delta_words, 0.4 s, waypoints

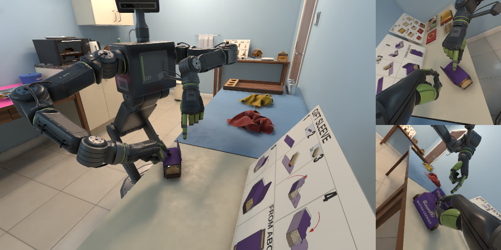R -99 404 510, 47 88 13, 66 -44 61, 0, tips 33 78 94, 29 97 125, 5 40 64, -10 37 59, -22 37 55. L -5 323 630, 0 100 10, -5 -10 99, 0, tips 33 -78 95, 29 -109 121, 6 -40 64, -10 -38 59, -22 -38 55. Base. Camera 1232, -1 45 89, 100 2 0

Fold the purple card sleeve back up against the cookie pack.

R left 36 up 39 near 7 tipaway 0t501500501i499509497m500501500r500500500l500500500 L right 30 up 24 away 6 tipaway 0t501500500i500500500m500500500r500500500l500500500 B500500500
